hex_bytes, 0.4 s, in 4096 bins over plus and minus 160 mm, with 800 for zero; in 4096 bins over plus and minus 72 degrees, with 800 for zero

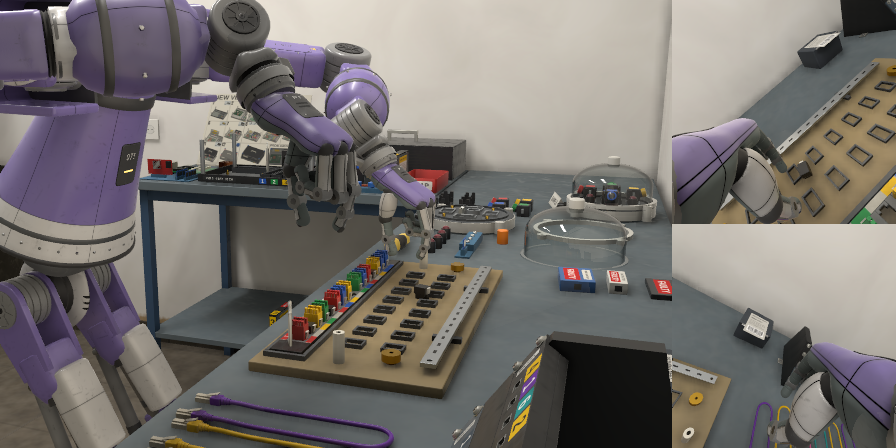R -17 165 805, 0 100 -1, 82 -1 -57, 19, tips 15 23 124, 15 70 125, 7 44 74, -10 40 66. L 114 297 1182, 0 100 -1, -86 1 52, 20, tips 15 -22 125, 15 -72 125, 6 -43 74, -10 -40 66. Base. Camera 384, 0 21 98, 100 0 0

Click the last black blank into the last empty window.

800800800800800800CDD8008008008008008008008008008008008008A767191F83F7F68B2CA4800800800800800800800800800800800800800800800
